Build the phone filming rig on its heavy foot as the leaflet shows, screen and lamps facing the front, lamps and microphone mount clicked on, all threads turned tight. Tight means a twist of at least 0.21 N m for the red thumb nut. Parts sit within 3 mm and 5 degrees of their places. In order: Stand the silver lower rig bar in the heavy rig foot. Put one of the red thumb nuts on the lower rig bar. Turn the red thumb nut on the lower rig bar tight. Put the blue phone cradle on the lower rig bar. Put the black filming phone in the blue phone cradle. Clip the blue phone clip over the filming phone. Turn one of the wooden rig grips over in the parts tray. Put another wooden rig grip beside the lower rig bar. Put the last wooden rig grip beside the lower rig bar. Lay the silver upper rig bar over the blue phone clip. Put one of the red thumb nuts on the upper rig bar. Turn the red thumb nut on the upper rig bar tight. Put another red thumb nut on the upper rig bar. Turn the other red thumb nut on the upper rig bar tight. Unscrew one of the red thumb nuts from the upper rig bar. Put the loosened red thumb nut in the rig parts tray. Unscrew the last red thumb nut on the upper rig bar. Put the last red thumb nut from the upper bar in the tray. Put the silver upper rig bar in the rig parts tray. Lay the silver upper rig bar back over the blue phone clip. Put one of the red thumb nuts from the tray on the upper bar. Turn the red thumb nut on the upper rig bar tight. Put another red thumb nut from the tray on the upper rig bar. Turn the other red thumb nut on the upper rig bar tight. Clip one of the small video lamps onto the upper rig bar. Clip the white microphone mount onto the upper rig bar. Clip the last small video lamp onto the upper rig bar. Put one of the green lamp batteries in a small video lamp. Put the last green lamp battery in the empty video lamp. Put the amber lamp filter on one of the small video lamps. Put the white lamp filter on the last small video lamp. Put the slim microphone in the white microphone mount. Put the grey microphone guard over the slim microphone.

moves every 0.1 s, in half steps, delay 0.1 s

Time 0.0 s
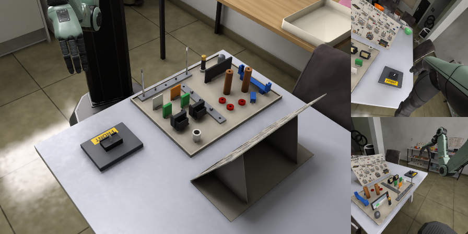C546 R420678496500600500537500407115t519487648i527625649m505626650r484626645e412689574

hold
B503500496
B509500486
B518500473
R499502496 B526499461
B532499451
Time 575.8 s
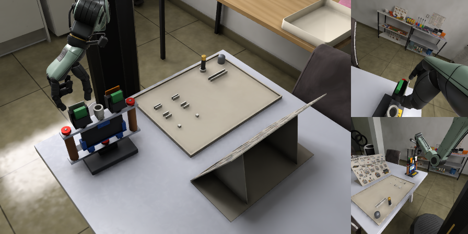C546 R425685450516597480416503446037t520517649i519595650m508552589r487548579e426672556

R554484561505486503500
R564502573505484503500
R568514577504484501500
R568518577504482501500
R568520577506482501500
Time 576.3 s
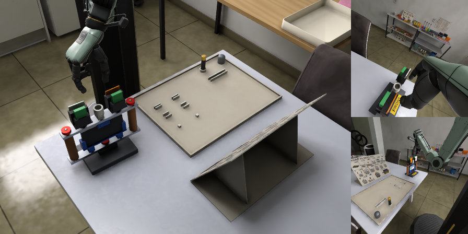C546 R439682467516598485423502436037t520517649i519595650m508552589r487548580e428675566

R568522577506484501500
R568524577504484501500
R568526577505482503500
R568526577507482503500
R568528575506482501500
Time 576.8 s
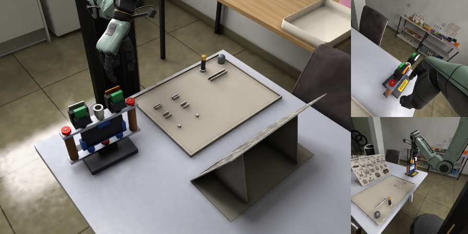C546 R458688488515598490434502425037t520517649i519595650m508552589r487548580e427677581

R568528575504484501500
R568528577504484501500
R568528577505482503500
R568528575505482503500
R566530575506484501500
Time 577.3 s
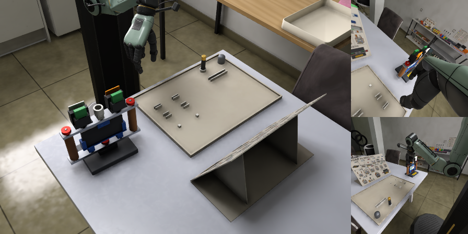C546 R477695509512599495447502415037t520517649i519595650m508552589r487548580e423678588

R566532575506484501500
R568532575505482503500
R568532577505482503500
R568532577505484503500
R568532575505484503500
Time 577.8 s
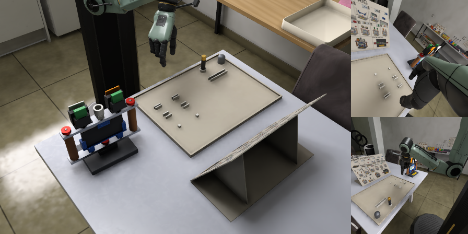C546 R495703530509600500461503408037t519517649i519595650m508552589r487548580e424678589

R568532575504482501500
R568534575504482501500
R566534575505484503500
R566534575505484503500
R568536575505484503500
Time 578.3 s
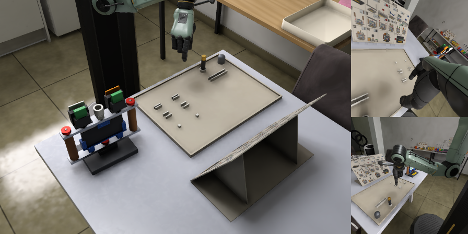C546 R513712551505600503475504403037t519517649i519595650m508552589r487548580e432677589

R565538571503484504500
R556536562502486502500
R544534552502488502500
R529530532
R512526514502496500500
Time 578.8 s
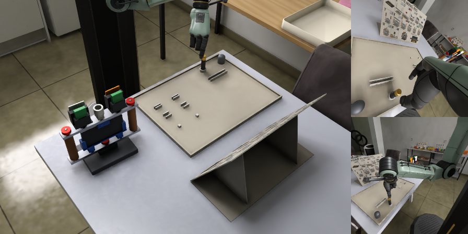C546 R530722569500600504488504401037t519517649i519595650m508552589r487548580e443675592

R503514504
hold
hold
R500500500
Rt500502500i500498500
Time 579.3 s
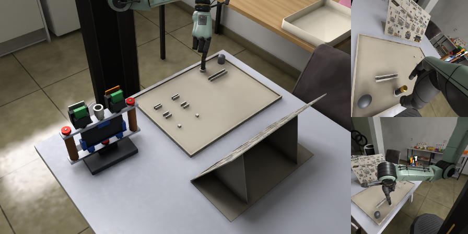C546 R531726571500600505490505401037t519517649i519595650m508552589r487548580e444675592

Rt500505500i500495500
Rt500508500i500492500
Rt500510500i501490500
Rt500509500i500494500
Rt500503500i500495500
Rt500499500i500499500
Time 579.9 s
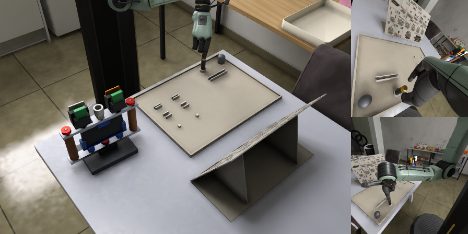C546 R531726571500600505490505401021t520528649i520584650m508552589r487548580e444675592

Rt500503499i501494499m500500499r500500499
R500502500t500501500i500498500m500500501r499500500
R500518500t500501500i500498500m500500501r499500500
R500534498t500505499i500496499m500500499r500500498
R498534498t500501500i500501500m500501500r501500500
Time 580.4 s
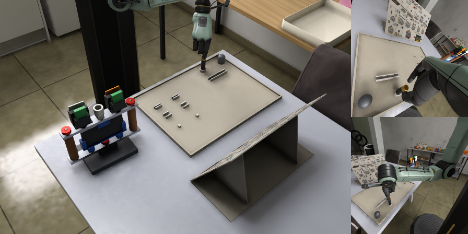C546 R531729571500600505490505401017t520530649i520580650m508552589r486548579e444675592

R498524500
R500512500
hold
R500500500
hold
Rt500501500i500498500
Rt500504500i500495500
hold
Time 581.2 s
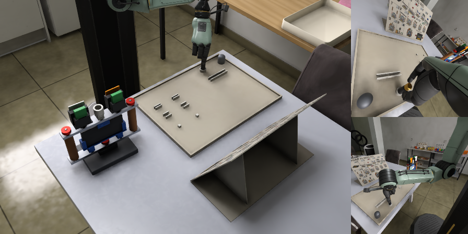C546 R531733570500600505490505401016t520532649i521580650m508553589r487548579e444675592

Rt500504500i500495500
Rt500504500i501495500
Ri501495500
Rt500504500i501495500
Rt500502499i500497499
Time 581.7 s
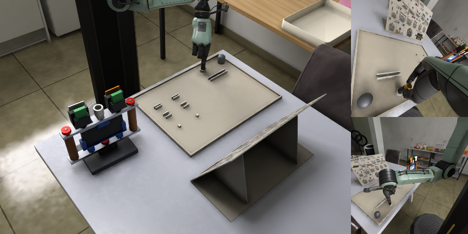C546 R531733570500600505490505401007t520537649i521573651m508553589r487548579e444675592

Rt500506498i500494498m500499497r500500497
Rm500499496r500500496
Rt500507498i501494498
Rm500500496r500500497
Rt501506499m500500496r500500497
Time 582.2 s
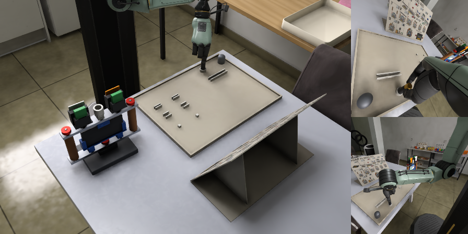C546 R531733570500600505490505401006t520538648i521572650m508552586r487548575e444675592

Rm500500496r500500497
Rm500500496r500501497
R500496500
R498478500m500501497r500501498
R495456495
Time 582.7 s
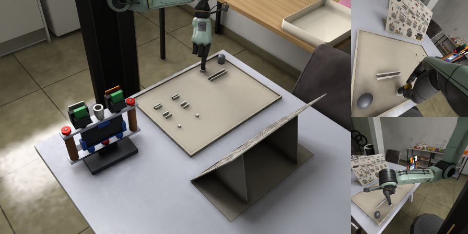C546 R531732570500600505490505401006t520538649i521572650m508552579r487549571e444675592

R482438476500498500500r499501498
R467430458500496500500
R453430442500494500500
R445434433500492500500
R443438430500492500500
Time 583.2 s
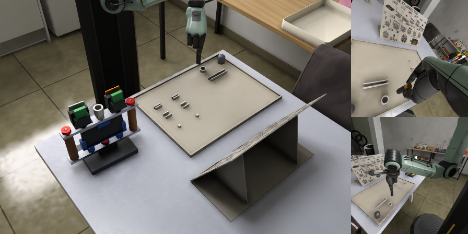C546 R523715560501600505494506400006t520538649i521572650m508553578r486550569e438676591

R442442428498492500500
R442444426498492502500
R442446424498492502500
R440448422498492500500
R438450424498492500500
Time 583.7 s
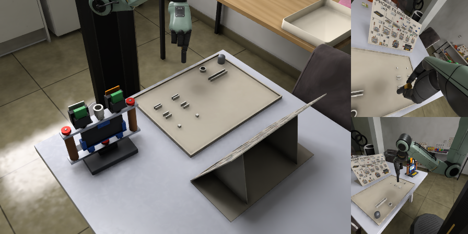C546 R507699540501600506502506400006t520538649i521572650m508553578r486550569e428678589

R438450423496492503500
R438452423496492503500
R440454422498492500500
R437456421498492500500
R437456421498492502500
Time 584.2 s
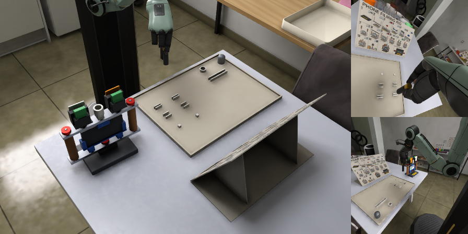C546 R490685519500600506510505401006t520538649i521572650m508553578r486550569e426678587

R437458421498492502500
R437460419498492500500
R437462419498492500500
R435464419498492500500
R435466419498492500500
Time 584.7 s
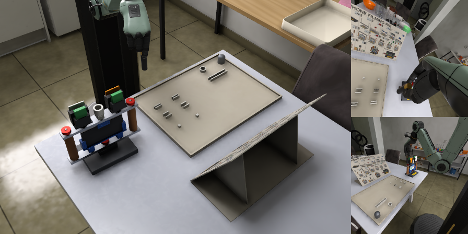C546 R472674496500600505519505402006t520538649i521572650m508553578r486550569e430676576

R435470419498492502500
R433472417498490502500
R432478415498490500500
R432486415498492500500
R432498415496492501500
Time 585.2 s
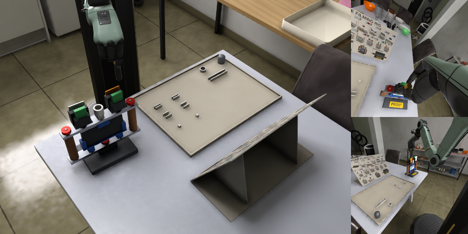C546 R453667473499600505528505404006t520538649i521572650m508553578r486550569e429672557

R437512421496492501500
R450534439498494500500
R468552460498496500500
R487550482
R497536496
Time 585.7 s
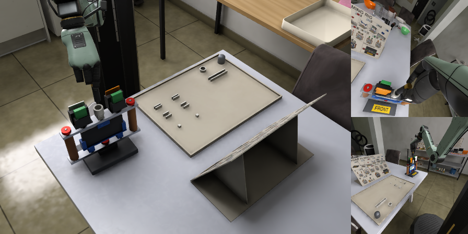C546 R439675456499600504534504406006t520538649i521572650m508553578r486550569e422669548

R502518502
hold
hold
hold
R500506500500500502500
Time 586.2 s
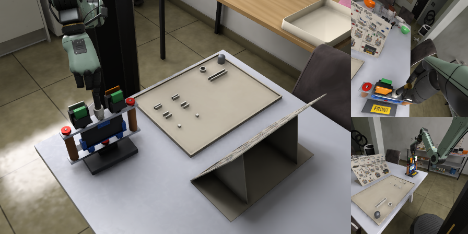C546 R439678456499600503533504406006t520538649i521572650m508553578r486550569e422670551

R500512500502500502500
R500516500
R500514500
hold
hold
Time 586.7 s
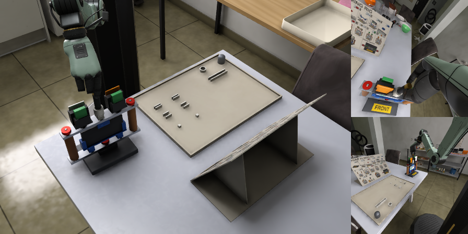C546 R439682456498600505533505406006t520538649i521572650m508553578r486550569e422670552

hold
R500506498
R500512498
R500514498
R500516500
R500516500
